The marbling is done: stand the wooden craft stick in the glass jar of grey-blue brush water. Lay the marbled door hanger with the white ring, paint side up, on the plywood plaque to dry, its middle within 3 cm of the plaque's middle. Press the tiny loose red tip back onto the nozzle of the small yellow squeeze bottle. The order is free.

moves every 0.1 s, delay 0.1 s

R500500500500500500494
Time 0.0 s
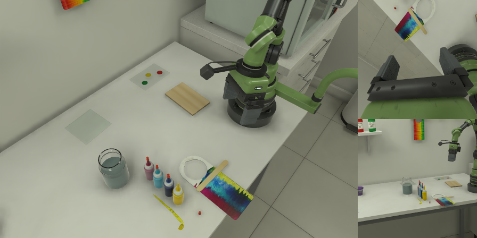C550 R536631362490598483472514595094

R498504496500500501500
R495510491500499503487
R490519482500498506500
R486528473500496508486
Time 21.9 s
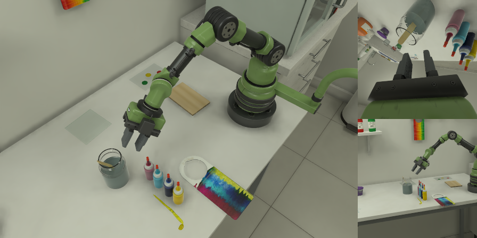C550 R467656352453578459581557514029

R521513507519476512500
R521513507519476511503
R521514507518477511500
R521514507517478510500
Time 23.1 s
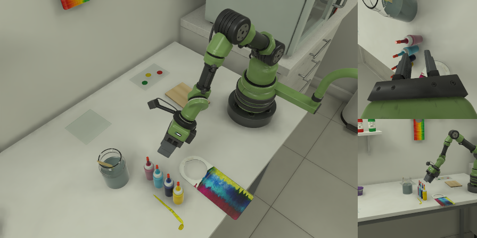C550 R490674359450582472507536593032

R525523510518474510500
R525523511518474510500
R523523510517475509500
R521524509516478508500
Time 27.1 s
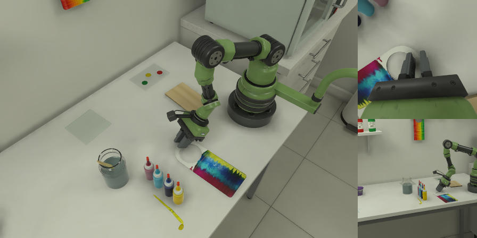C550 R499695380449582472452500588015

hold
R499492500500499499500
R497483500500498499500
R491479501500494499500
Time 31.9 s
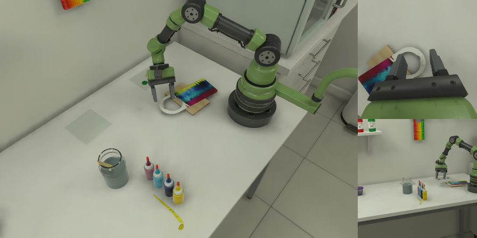C550 R486678421513582444403499476060

R514479499
R508489499
hold
hold
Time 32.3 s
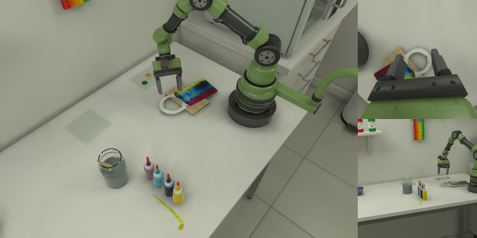C550 R491671421514582445403500476060

hold
R500500500
hold
hold
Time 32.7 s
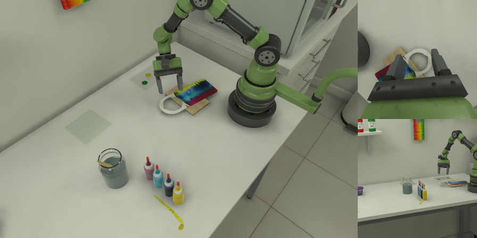C550 R491671421514582444403500476060

hold
hold
hold
hold
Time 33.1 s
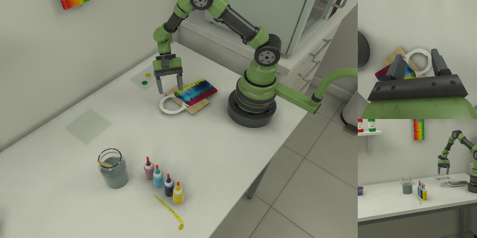C550 R491671421514582444403500476060

hold
hold
hold
hold
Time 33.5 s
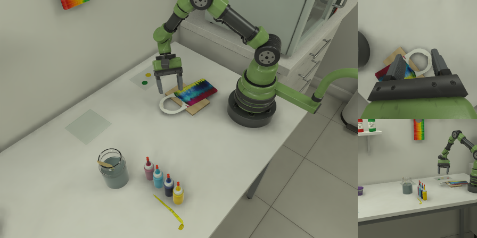C550 R491671421514582444403500476060

hold
hold
hold
hold
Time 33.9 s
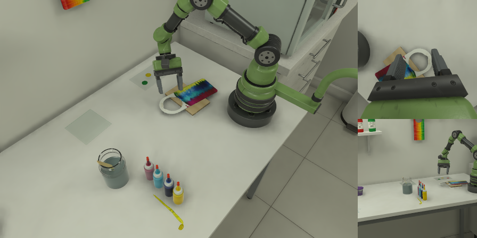C550 R491671421514582444403500476060

done
